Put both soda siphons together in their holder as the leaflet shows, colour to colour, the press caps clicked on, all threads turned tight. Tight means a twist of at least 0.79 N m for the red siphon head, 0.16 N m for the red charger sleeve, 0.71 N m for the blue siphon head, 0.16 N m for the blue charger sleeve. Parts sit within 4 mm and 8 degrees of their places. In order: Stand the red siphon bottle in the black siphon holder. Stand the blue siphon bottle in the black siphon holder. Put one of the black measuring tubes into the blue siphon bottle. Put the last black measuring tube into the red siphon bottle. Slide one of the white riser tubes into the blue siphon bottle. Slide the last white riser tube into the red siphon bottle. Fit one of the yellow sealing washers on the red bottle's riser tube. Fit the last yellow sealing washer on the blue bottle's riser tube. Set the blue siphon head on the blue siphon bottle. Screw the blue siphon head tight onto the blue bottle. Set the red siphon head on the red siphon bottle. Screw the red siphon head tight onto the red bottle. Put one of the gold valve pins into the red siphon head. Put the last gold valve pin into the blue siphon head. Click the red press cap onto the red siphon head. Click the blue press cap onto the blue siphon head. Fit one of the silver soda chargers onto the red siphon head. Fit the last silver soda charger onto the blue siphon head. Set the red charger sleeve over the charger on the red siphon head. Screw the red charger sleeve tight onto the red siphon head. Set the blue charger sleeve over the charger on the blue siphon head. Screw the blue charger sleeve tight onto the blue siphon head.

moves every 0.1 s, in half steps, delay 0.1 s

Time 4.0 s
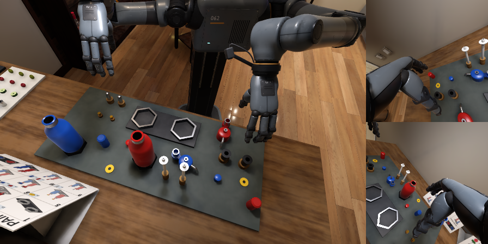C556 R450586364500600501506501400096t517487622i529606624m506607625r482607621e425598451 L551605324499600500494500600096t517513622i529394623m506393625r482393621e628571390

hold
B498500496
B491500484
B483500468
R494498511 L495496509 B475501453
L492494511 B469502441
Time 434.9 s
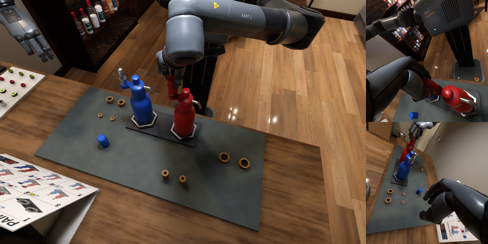C556 R389598384501600500568500427030t517524624i526570624m506570625r487540567e404551480 L498599358501600501540500408023t517474624i525436625m506433624r486457556e581562372

hold
Lt498485496i500508498m500508498
Lt500497500i500501500m500502500
Lt500501500i500499500m500499500
Lt500501500i500498500m500499500
Lt499501499m500498499
Lt499502500i500498500m500497500
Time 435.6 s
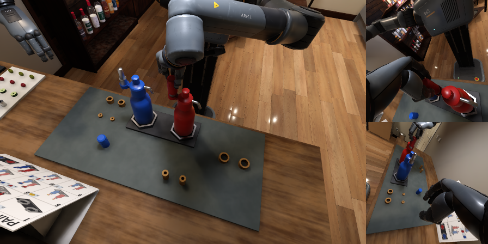C556 R388598384501600500568500427030t517524624i526570624m506570625r487540567e404551480 L498599358501600501539500408027t518476624i525434625m506431625r486457556e580562372

Lt499506499i501490499m500492499r500501503
Lt500511500i501485499m500490500r500502506
Lt500508500m500493500r500503507
Lt500504500i500495500r500501506
Lt500499500i500501500r500500504
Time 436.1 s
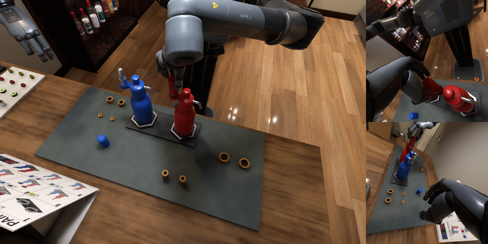C556 R388598384501600500568500426030t517524624i526570624m506570625r487540567e404551480 L497599358501600501539500408049t517486624i527420624m506421625r487460563e580562372

Lt500499500r500500503
L502496501e499490502
L502486501
L500474500
L500468500
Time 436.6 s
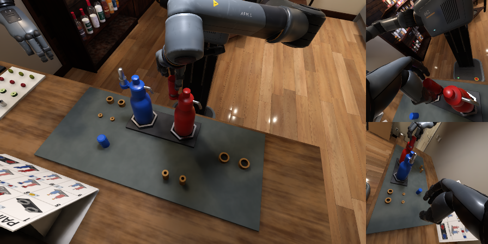C556 R388598384501600501568500426030t517524624i526570624m506570625r487540567e404551480 L498598358501600501539500408048t517485624i526421624m506421625r487460566e580561372

L500466500
L502470501
L501478503
L500488500
hold
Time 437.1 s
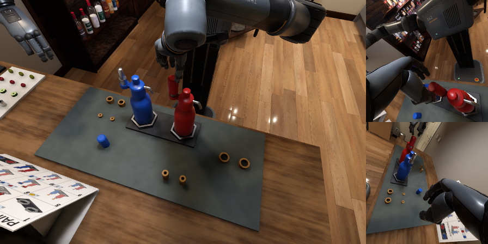C556 R388598384501600500568500427030t517524624i526570624m506570625r487540567e404551480 L498590358501600501539500408048t517485624i526421624m506421625r487460566e579558373

hold
R522530473t500498500i500502500m500502500 L544504483500478500500e553496506
R542560448t500492500i501507500m500507500 L587506466500454500500e607496517
R557570438m500507500 L611506456500444500500e622498528
R560568437 L612504454502446501500e611498538
